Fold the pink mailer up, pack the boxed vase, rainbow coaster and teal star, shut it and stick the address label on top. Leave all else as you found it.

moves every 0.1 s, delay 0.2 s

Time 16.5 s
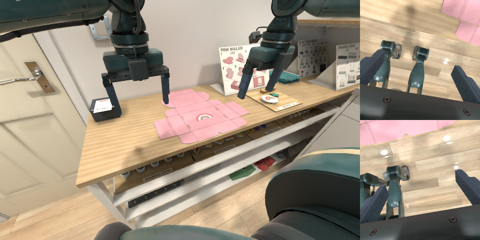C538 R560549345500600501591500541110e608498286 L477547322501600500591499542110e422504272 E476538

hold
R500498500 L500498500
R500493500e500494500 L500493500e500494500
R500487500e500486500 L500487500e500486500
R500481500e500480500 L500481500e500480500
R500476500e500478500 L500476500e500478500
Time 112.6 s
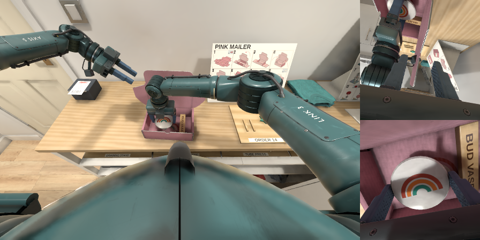C553 R482629344501600507600500493089e548554312 L454580363576564495506500600040e393531294 E500553

R500530505
R500528503
R500517501500500501516
R500507500
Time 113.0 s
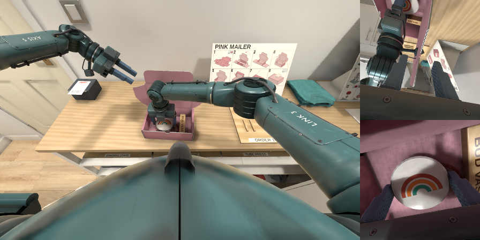C553 R482638345501600506600499493089e545559310 L454580363576564495506500600040e393531294 E500553

hold
hold
hold
hold
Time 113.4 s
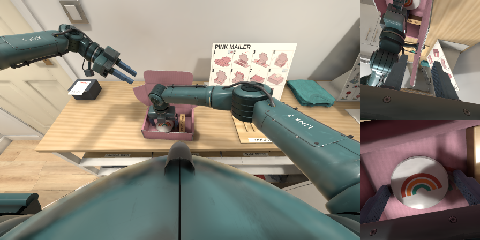C553 R482639345500600506600501494104e546560309 L454580363576564495506500600040e393531295 E500553

R500476499
R502451498500500499471e513472509
R509439497e520463511
R520445493
R539464492
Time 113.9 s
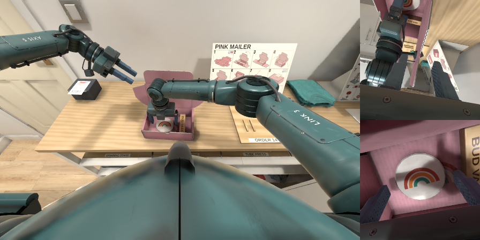C553 R483626345500600507600500494095e551551312 L454580363576564495506500600040e393531294 E500553

R554484491
R563496490
R564500489500501500500e561494488
R564501490
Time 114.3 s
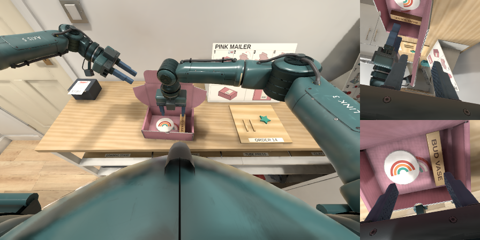C553 R500613341500600507600500494075e573545312 L454580363576564495506500600040e393531294 E500553

R563501491499501499500
R564502495
R563504501499501500500
R562506507e540496473
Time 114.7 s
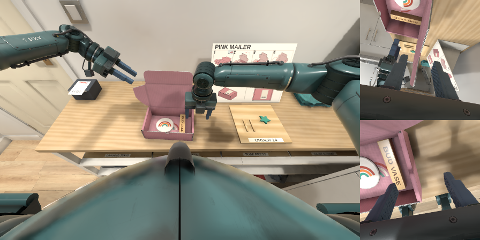C553 R526614338500600507600500493075e596544304 L454581363576564495506500600040e393531294 E500553

R561507510
R561507512
R561507512
R560507513500501500500
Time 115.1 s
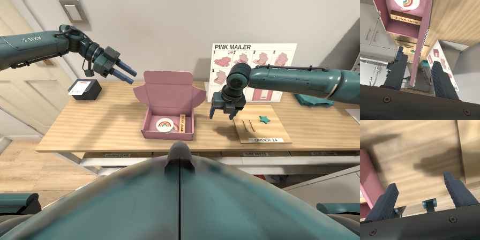C553 R553616341500600507600500492075e612543292 L454581363576564495506500600040e393531294 E500553

R561507513
R560507512e515499481
R560507513e512497484
R561507514500500500500e508498489
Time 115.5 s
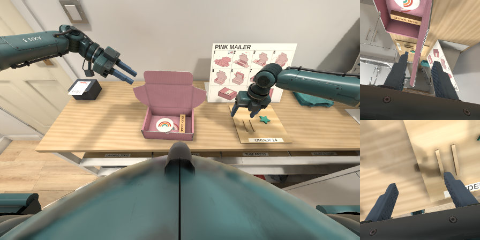C553 R579619346500600507600500491075e621543282 L454581363576564495506500600040e393531294 E500553

R561507513
R561507513500501500500
R557507512
R536503508
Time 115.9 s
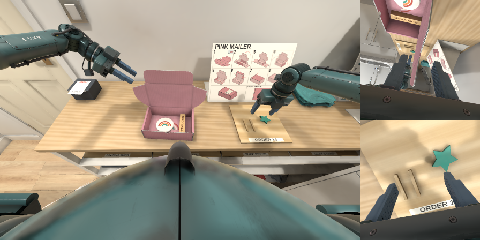C553 R605622351500600506600500491075e623543279 L454580363576564495506500600040e393531294 E500553

R513501502
hold
hold
hold
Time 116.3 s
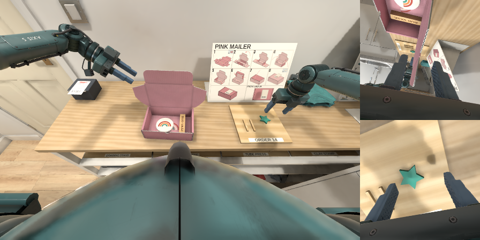C553 R618623353500600506600500490075e623544279 L454580363576564495506500600040e393531294 E500553

hold
R492511499500509500500
R485523498500517500500
R485531498500516500500
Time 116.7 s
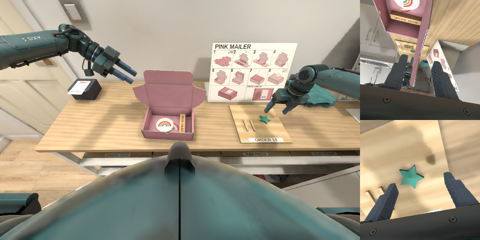C553 R617624353501600507599500486075e623545279 L454580363576564495506500600040e393531294 E500553

R490529499500511500500
R495522499500506500500
R498512499500502500493
R500505500
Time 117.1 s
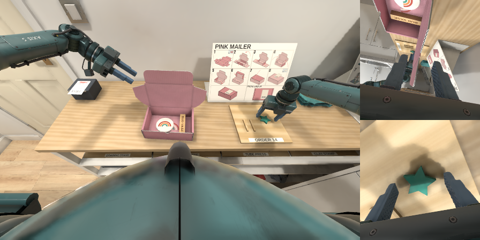C553 R612636353502600506595500469075e620550282 L454580363576564495506500600040e393531294 E500553

hold
R500500500500500500493
hold
R500500500500500500493
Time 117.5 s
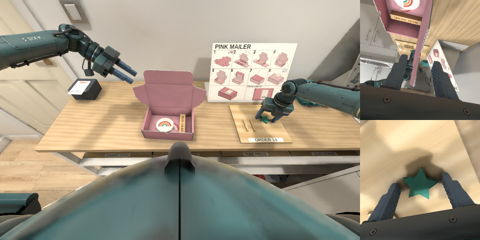C553 R612637353502600506595500468062e620550282 L454580363576564495506500600040e393531294 E500553

hold
R500500500500500500493
hold
R500500500500500500493
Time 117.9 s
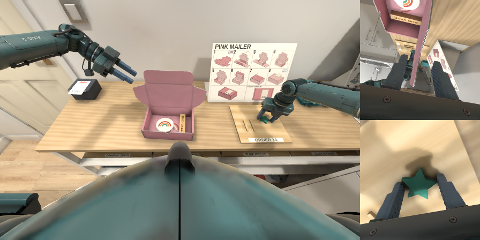C553 R612637353503600506595500468049e620550282 L454580363576564495506500600040e393531294 E500553

hold
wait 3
R492476494500499500500e508485492
R483454487500498500500e514475486
R468452477500495500500
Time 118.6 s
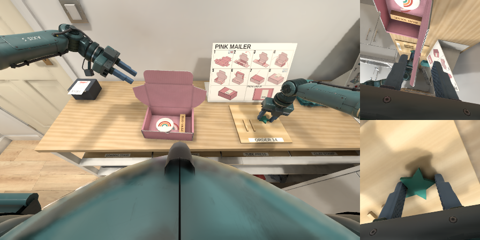C553 R612637352503600506595499468048e621548281 L454580363576564495506500600040e393531294 E500553

R455467468499493500500
R448475464499491500500
R445478466500492500500
R440484476500493500500
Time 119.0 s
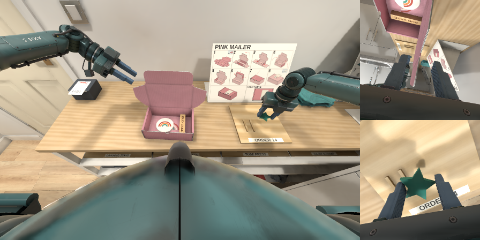C553 R597620342502600507597500476048e626542274 L454581363576564495506500600040e393531294 E500553

R435490489500495500500e484498527
R432496499499497500500e474501539
R432499504499498500500e466502544
R431500506500498500500e462503543
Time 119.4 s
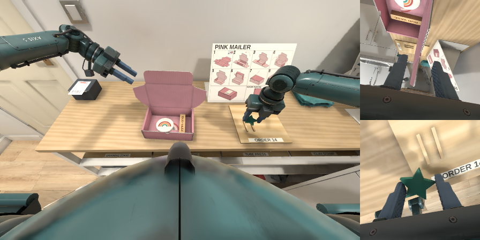C553 R571614335502600507599499485048e621541283 L454580363576564495506500600040e393531295 E500553

R433500507501498500500e458504540
R433499507501498501500e453506537
R432500507500498501500e449505534
R433500507500498500500e446503530
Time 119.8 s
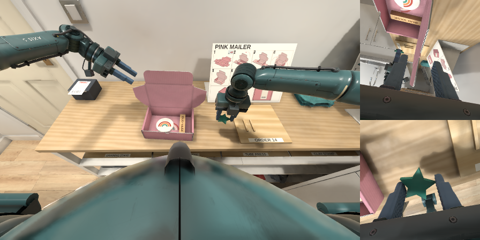C553 R542614337501600507599499487048e602543300 L454581363576564495506500600040e393531294 E500553

R432500507500497500500
R433500507
R432501507501498501500
R432503507501498501500e437503509
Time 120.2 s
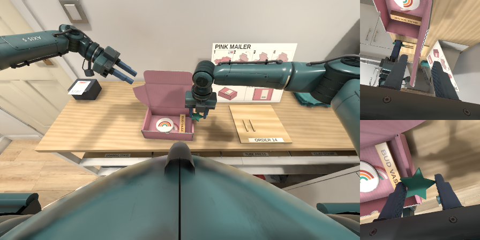C553 R513614340501600506600499491048e578545311 L454580363576564495506500600040e393531294 E500553

R436508507501497500500
R454529507501498500500
R476547506
R492538504
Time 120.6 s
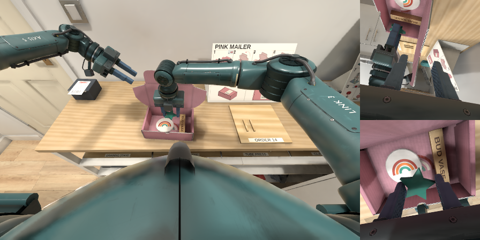C553 R485616343501600506600499493048e552549313 L454580363576564495506500600040e393531294 E500553

hold
hold
hold
R501501501
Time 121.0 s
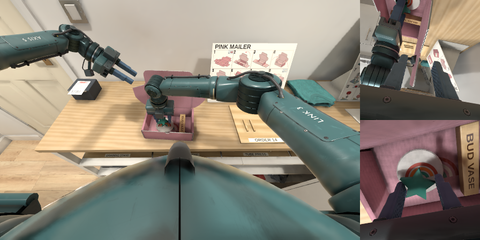C553 R482628344501600507600500494048e548554311 L454580363576564495506500600040e393531294 E500553

hold
R500506502
R500517504
R500522504
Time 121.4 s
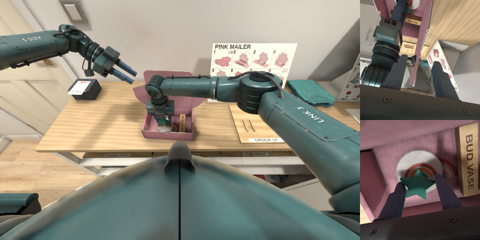C553 R482629344501600507600500494048e548555311 L454580363576564495506500600040e393531294 E500553

R500518502
R500510501500500501518
hold
R501500500500500500500
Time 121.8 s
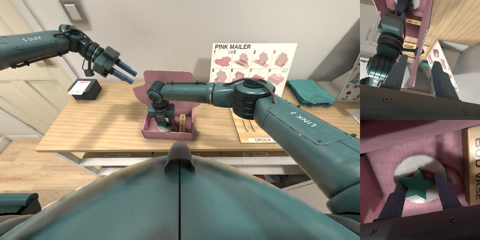C553 R482636345501600507600500494048e546559310 L454580363576564495506500600040e393531294 E500553

R500500500
hold
hold
hold
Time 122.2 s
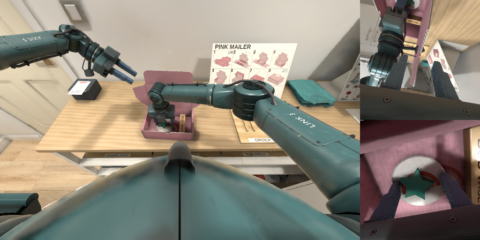C553 R482637345500600507600500494066e546559310 L454580363576564495506500600040e393531294 E500553

hold
R500474497e506482506 L510508499
R503449494500499500474 L520517499
R512443493501491502500 L526521498
R522453491500482505500 L525520498
R531461489500475507500 L525520498
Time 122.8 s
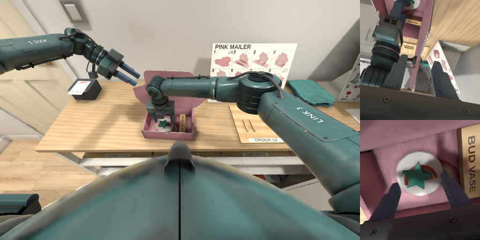C553 R483623344500600507600501496058e553550313 L460585363576564495506500600040e395533296 E500553

R537467488501471508500 L523519498
R539469488501469509500e560487491 L514512499e506502506
R539470489501468509500e558487486 L505504499500500500460
R537473492503469510500 L500499500
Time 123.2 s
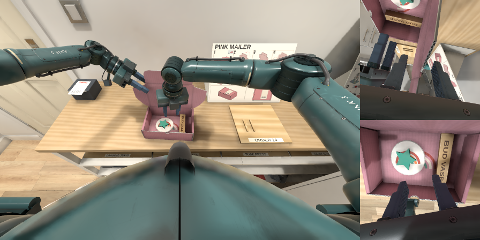C553 R496608339486599507594511532040e577544312 L469593362576564495506500600040e399536299 E500553

R535476496506470511500
R533480500510472512500
R531483503512473513500
R530485504512473514500
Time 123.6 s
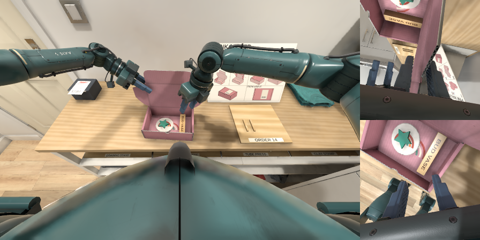C553 R511596337469595504569519570040e599542303 L470593362576564495506500600014e399536299 E500553

R530485506512473514500
R527486511512475513500
R523487520512477512500
R514491539510482510500e496505503
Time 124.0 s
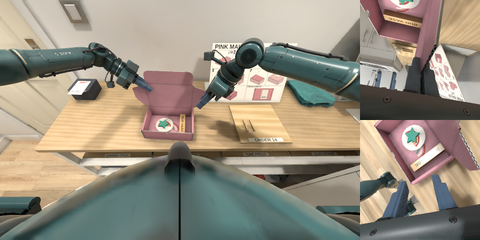C553 R524590339449586506534514593040e613545291 L470593362576564495506500600003e399536299 E500553

R506495556508489508500e478503521
R499497565506492506500
R497499562506494506500
R494511538504496504500
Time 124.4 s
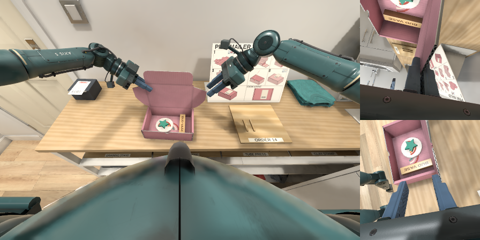C553 R529587357437577504511504599040e606548297 L470593362576564495506500600003e399536299 E500553

R492524513
R490531500
R491529497
R493519490
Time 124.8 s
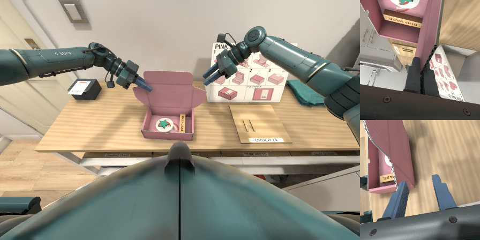C553 R527593370433574504506501600040e597553302 L470593362576564495506500600003e399536299 E500553

R496507482e513501491
R495501477501500503500
R490501475500500506500
R482501478500500508500
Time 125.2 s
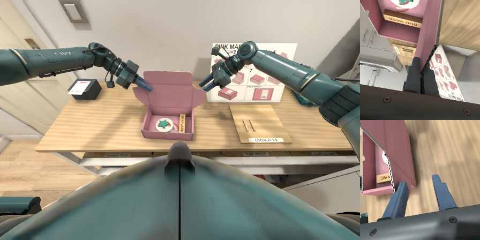C553 R525599365433574505507500600039e601555298 L470593362576564495507500600003e399536299 E500553

R475501484500499509500
R471500492500499510500
R471500499500500510500 L502500502501498500500
R472499504501500511500
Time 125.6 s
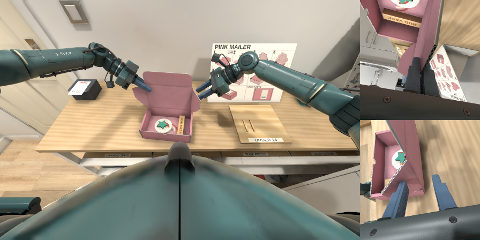C553 R518600358425566505507500600039e603560295 L469593362576564493508501600003e399536299 E500553

R477499507501500512460
R485499505e491508503
R491499503500500503500e495501503
R496499502e498499502
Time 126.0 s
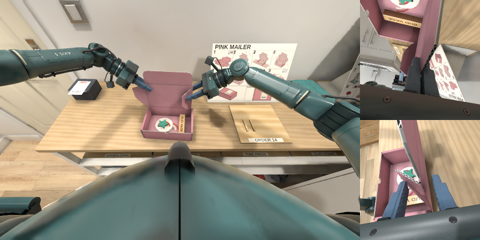C553 R508600359416554505506500600035e598565297 L469593362576564495506500600003e399536299 E500553

hold
hold
hold
hold
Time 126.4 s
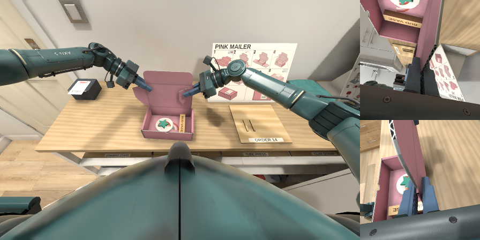C553 R507599360416553505506500600007e598565297 L470593362576564495507500600003e399536299 E500553

hold
hold
hold
hold
L500499500
hold
hold
L500499500500500500528
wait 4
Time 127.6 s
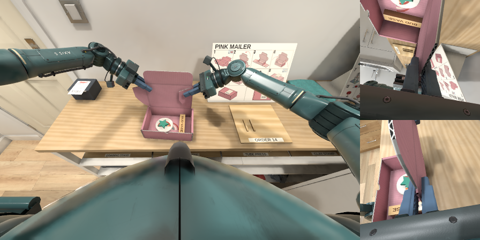C553 R507599360415553505506500600007e598565297 L470593362576564495507500600016e399535299 E500553

hold
L492495500500500500510
L479484501
L470479508500500501500
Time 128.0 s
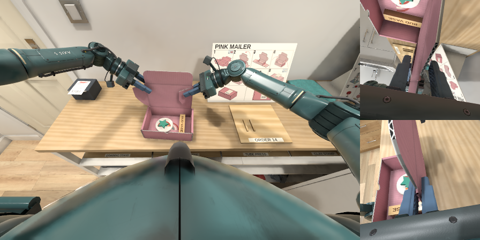C553 R507599360415553505506500600007e598565297 L470593362576564495507500600035e398535299 E500553

L469484517500500505500
L473495525500500508500
L478506530501500510500
L488520524501500508500
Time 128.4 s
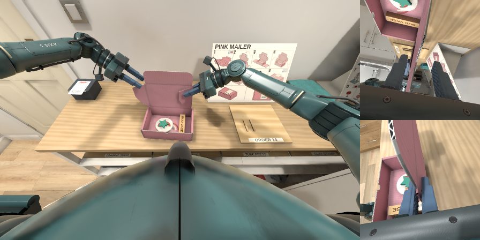C553 R507599360415553505506500600007e598565297 L458586367573568495506500600041e399532299 E500553

L501533510500500505500
Re500499500 L506532495500500502500e502509501
L504518485
L501504479501500498500
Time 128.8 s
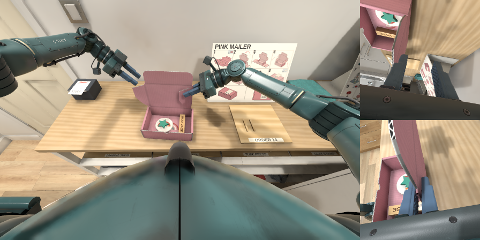C553 R507599359415553505506500600007e598565297 L454595373567574495507501600041e406537304 E500553

L504500475500500495500
L511500475499500493500
L519500478498501491500
L526500484498501490500
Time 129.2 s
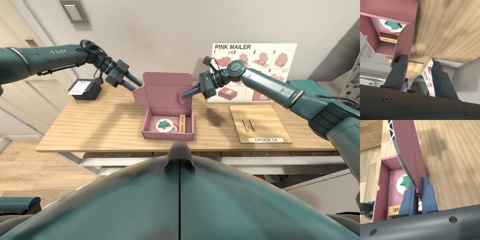C553 R507599359415553503504500600007e597565297 L455598365570572496506499600040e397536298 E500553

L528500492499500490500
L528500498499500490500
L526500502499500488500
L520500504499500490460
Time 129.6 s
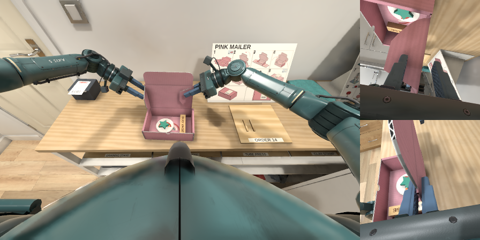C553 R507599360416553505506500600007e598565297 L465598360578562495506500600041e396540297 E500553

L512500503
L507500501
hold
hold
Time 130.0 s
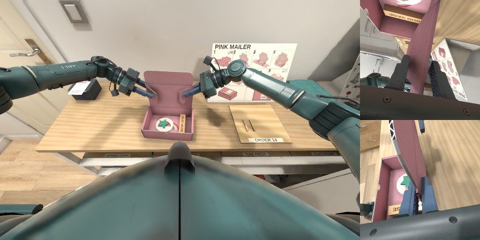C553 R507599360416553506507500600007e598565297 L472598361584553494507500600025e398544298 E500553

hold
hold
hold
hold
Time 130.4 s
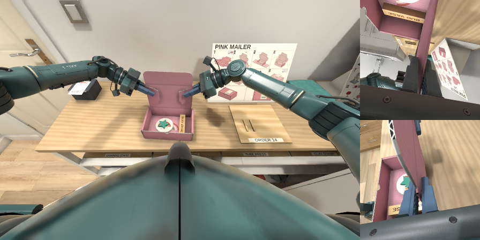C553 R507599359416553505506500600007e598565297 L472598361584553494507500600007e399544299 E500553

R499500501500501500537
hold
hold
R500500500 L500500500
hold
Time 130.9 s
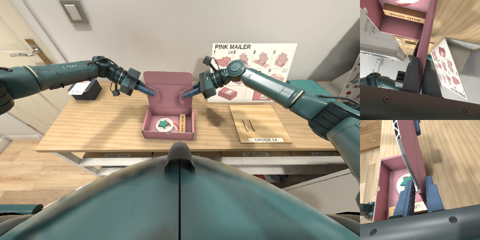C553 R506599360416553505506500600027e598565297 L472598361585553494507500600007e398544298 E500553

hold
hold
hold
R508495499500500498500
R522485497500500496500
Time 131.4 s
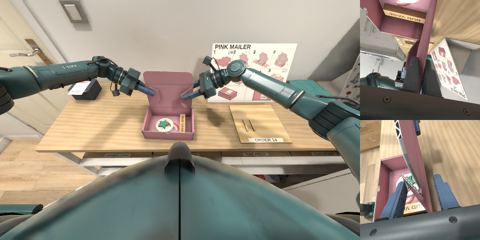C553 R506599360416553505506500600044e598565297 L472598361585553494507500600007e398544298 E500553

R534475497499501492504
R538470497499501487500
R532463507502503482500
R520454526506507478500e495453515
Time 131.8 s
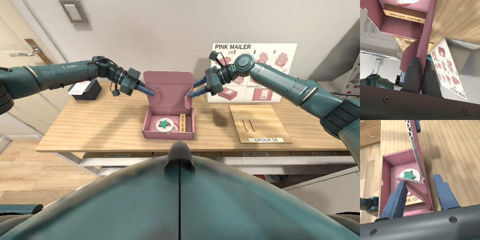C553 R516592359420560506507500600048e605557295 L472598361585553494507500600007e398544298 E500553

R504452537509510477500e479450523 Le500497500
R489459536512510478500
R472475527512509478500
R456490515511507476503
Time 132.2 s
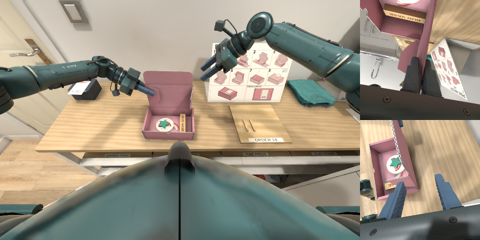C553 R523574369443580519516488598048e599538303 L472598361585553494507500600007e398544299 E500553

R444503507508505476500 L500501500490494499510
R440514501504502477500 L500503499473484498500
R449518492499500481500e430488512 L499506499460477497512
R464517480494499486503 L500508500455475497500
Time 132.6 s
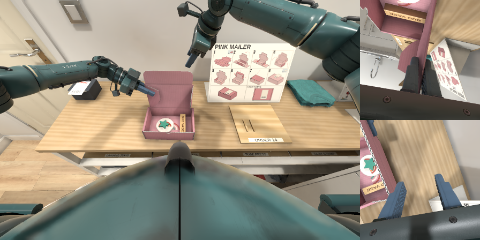C553 R504570375474590534516470594048e573528312 L472598361585552494501510599013e399544299 E500553

R481514475492499492500 L499510499457477497527e504503502
R491513476492499496500 L499512500460479498500e505505503
R496514481492499497500 L498511501470485499500e505504503
R497517484490499496500 L499509501484492500500
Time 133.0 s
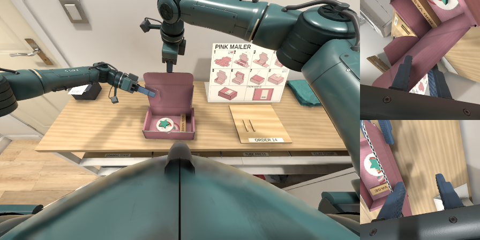C553 R490577368490596526510475596051e559526314 L472601360590543494473566570036e400546300 E500553

R497522487488499496500
R497524491487499496500
R498523497488499496500
R498521501491500496500
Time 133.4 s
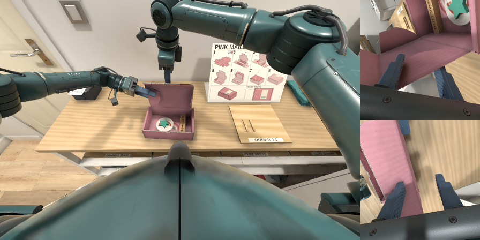C553 R490582362496599512508488599051e553529314 L471602361591541494469578554050e401546300 E500553

R498516502494500498500 L494505499506504503500
R498510502 L483506496522512507500
L470505495534519511511
L460502494539524514500
